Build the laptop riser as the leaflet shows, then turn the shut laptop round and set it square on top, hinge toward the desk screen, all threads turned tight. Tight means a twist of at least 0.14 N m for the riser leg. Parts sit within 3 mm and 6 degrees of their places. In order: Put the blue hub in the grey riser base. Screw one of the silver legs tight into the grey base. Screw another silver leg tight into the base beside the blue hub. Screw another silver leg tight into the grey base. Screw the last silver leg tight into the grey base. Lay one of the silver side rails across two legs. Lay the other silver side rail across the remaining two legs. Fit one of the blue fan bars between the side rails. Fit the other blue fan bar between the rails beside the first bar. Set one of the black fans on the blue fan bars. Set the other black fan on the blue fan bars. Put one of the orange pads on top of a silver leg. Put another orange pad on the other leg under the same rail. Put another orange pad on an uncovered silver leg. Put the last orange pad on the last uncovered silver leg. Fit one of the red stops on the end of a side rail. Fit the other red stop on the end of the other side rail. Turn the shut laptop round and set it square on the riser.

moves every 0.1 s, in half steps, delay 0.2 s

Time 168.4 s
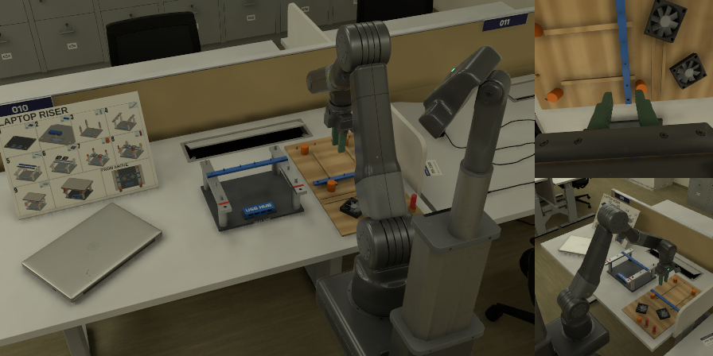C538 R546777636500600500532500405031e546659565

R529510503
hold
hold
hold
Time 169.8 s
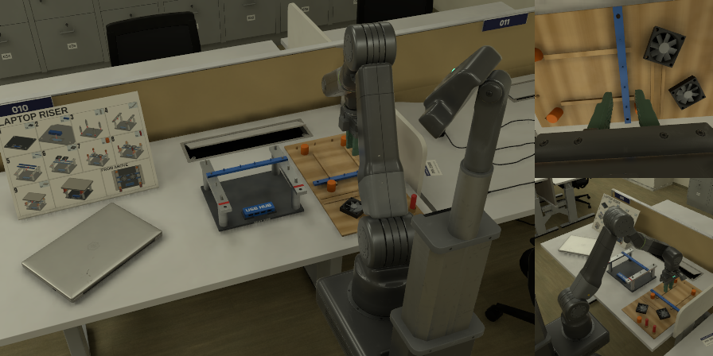C538 R555781638500600500532500405031e550661568

R499570498
R499594498
R501592497
R501572497
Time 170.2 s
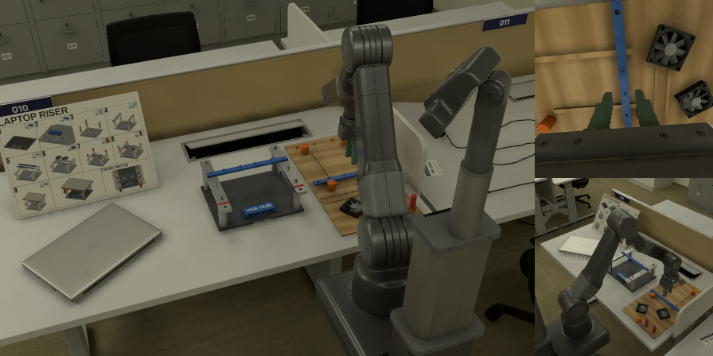C538 R555792638500600500532500405031e549665573

R501542497
R499520498
R499506498500500500478
hold
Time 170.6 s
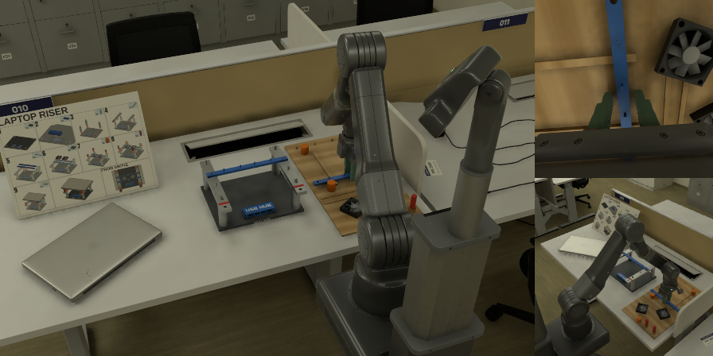C538 R555805638500600500532500405031e547673582

hold
hold
hold
hold
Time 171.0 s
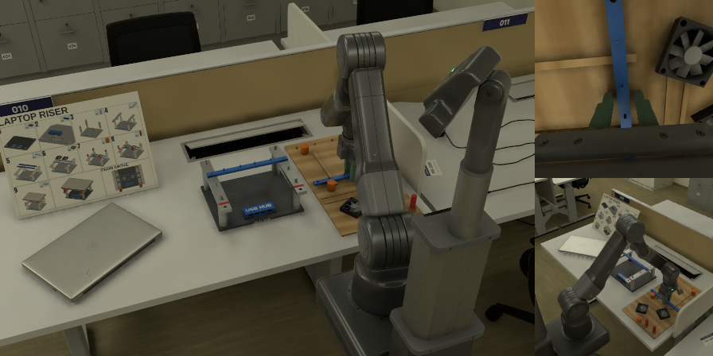C538 R555806638500600500532500405018e547673583

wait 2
R499474498
R495444498
R482414492
R466398485
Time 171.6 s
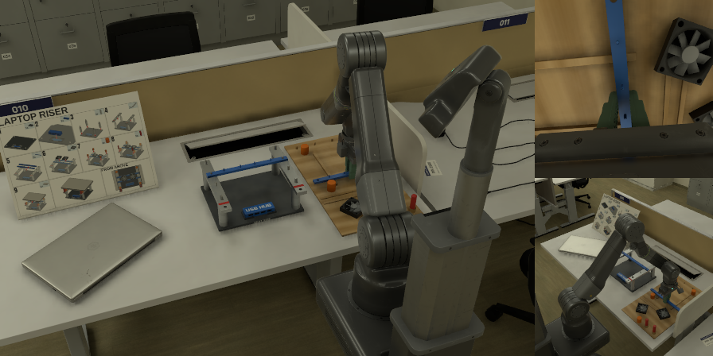C538 R555803638500600500532500405015e547672582

R448398478
R431412472
R411442465
R396470460
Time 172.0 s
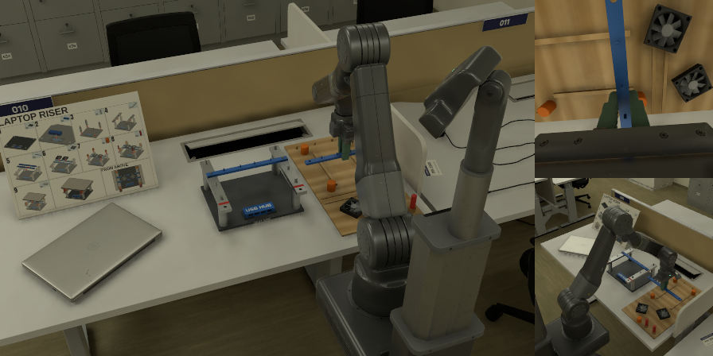C538 R546782635500600500532500405015e546662568

R389488458
R388494456
R388498456
R388500456
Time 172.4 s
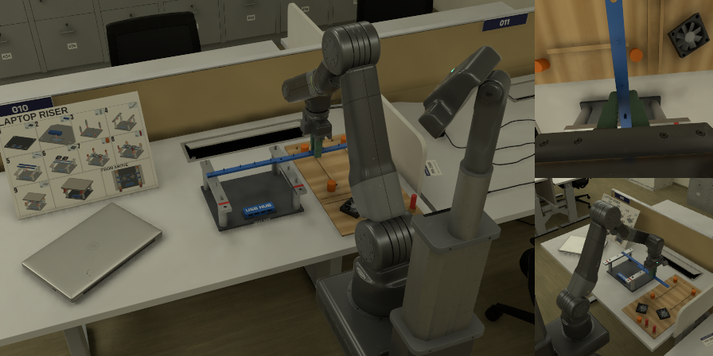C538 R524776627501600500532500405015e538657558

R388500456
R390500456
R392498457
R400500460
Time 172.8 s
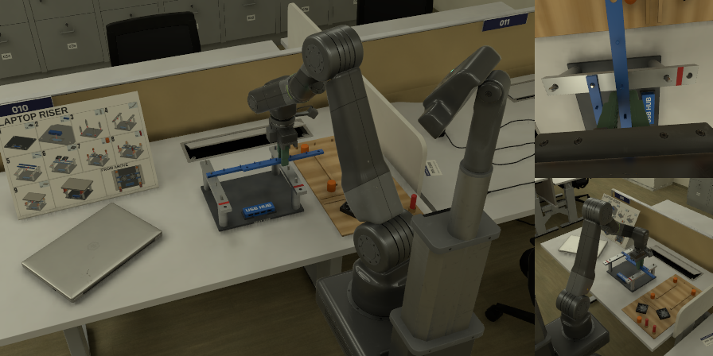C538 R499776617501600500532500405015e528657553

R428510471
R458518482
R484514493
hold
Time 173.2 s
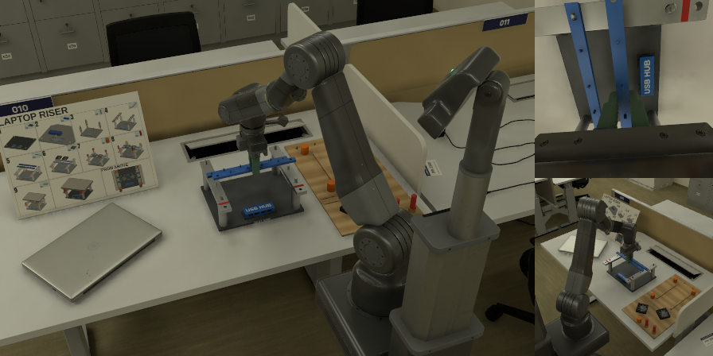C538 R481778610501600500532500405015e518659549

hold
hold
hold
hold
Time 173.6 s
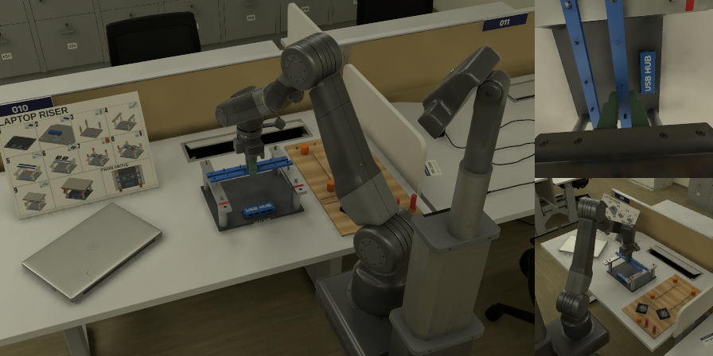C538 R480779610500600500532500405015e517660550

hold
R504498499
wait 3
R504500499
R504502499
R504506499
R504508499
R502508499
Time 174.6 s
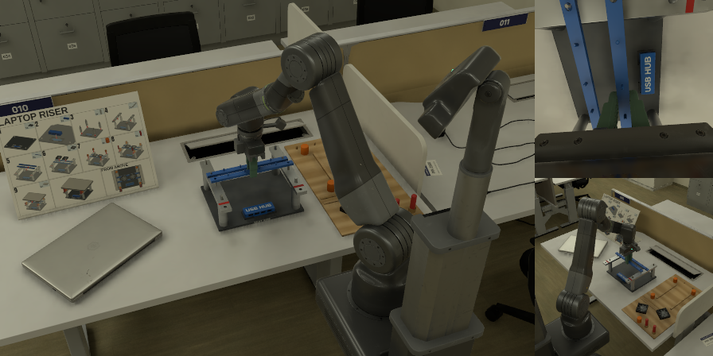C538 R480780610500600500532500405015e517660550

R502506499
R501506497
R501508497
R502508499
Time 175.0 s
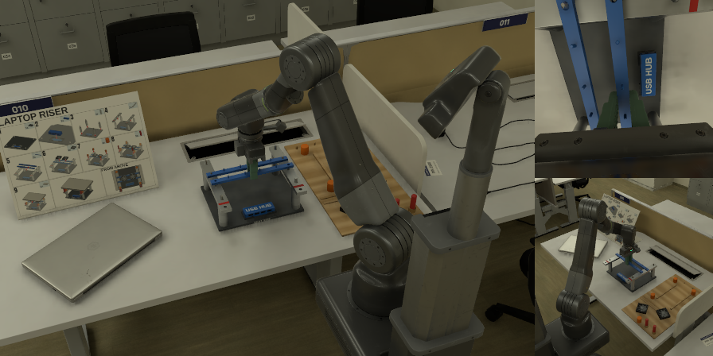C538 R480782610500600500532500405015e516661551

R502506499
R504504499
hold
R502500499
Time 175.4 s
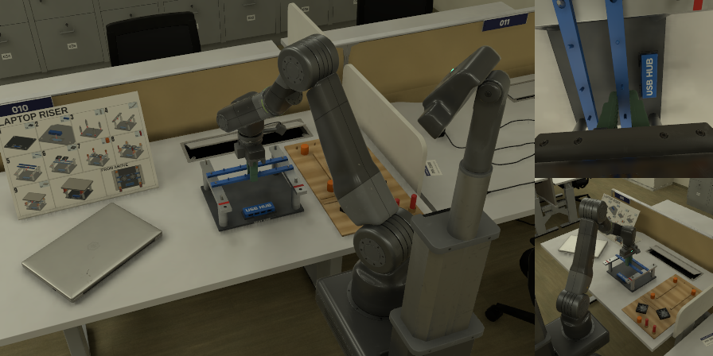C538 R480784610500600500532500405015e515662552

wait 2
R502498499500502500512
hold
R501496497
hold
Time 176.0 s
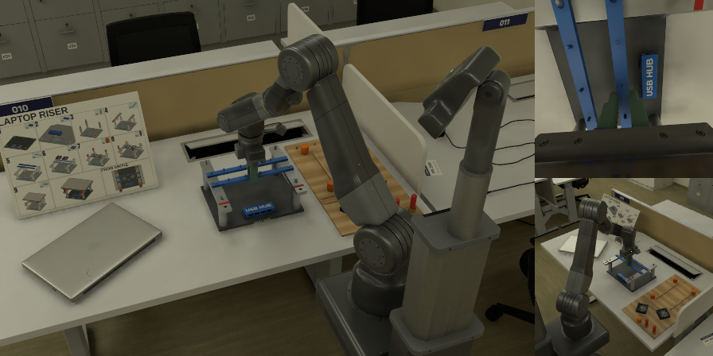C538 R480784610500600500532500405015e515662552

hold
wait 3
R502470499500498500500
R510444498500494500514
R545438493500482500500
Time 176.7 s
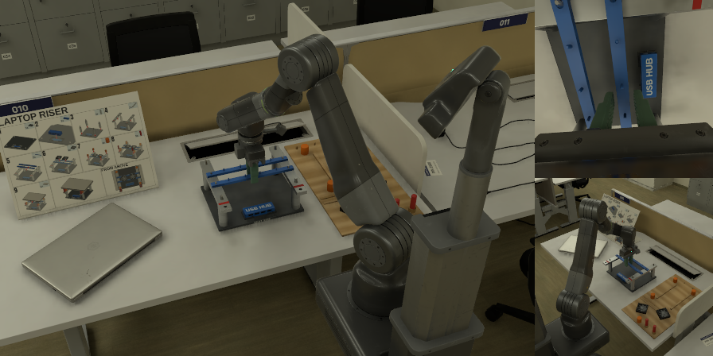C538 R480784610500600500532500405027e515662552

R582452489500468500526
R608472485500464500500
R622490482500464500536
R628498481500464500500
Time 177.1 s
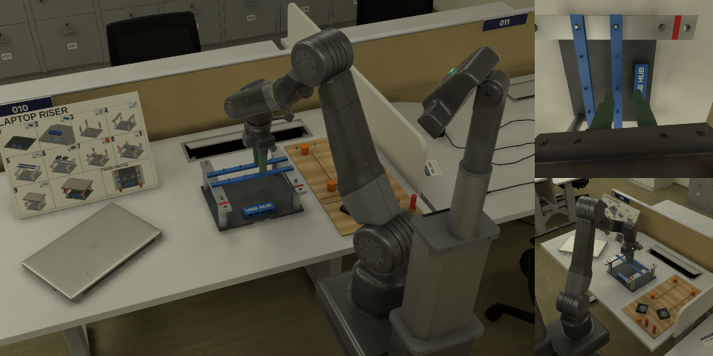C538 R489773609500600500544500410028e524655546

R626498482502466499511
R620504482502468499500
R610510484500470500500
R590520488499480498500
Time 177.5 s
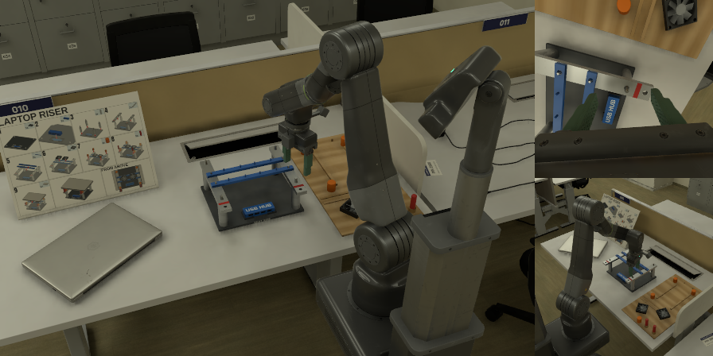C538 R512771606500600500563500423074e537650541

R567530490499490498500
R553540492
R547544494
R545546493
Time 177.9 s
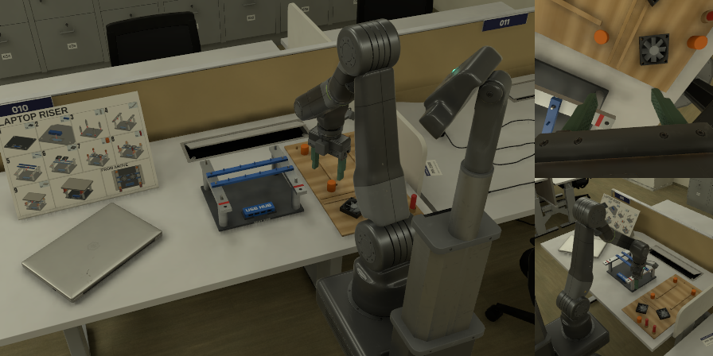C538 R535776602499600500577500436075e544648541

R545548493
R545546493
R543546494
R538542493
